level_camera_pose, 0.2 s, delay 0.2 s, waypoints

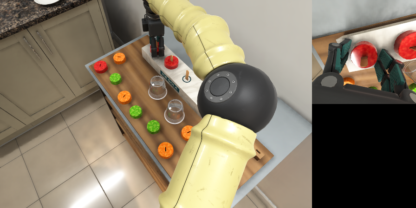R -15 601 613, 1 100 0, 12 0 -99, 66. Camera 1566, -3 87 49, 100 3 0
R496650403501600500512500401066

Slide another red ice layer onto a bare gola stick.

R496642403501600500510500401066
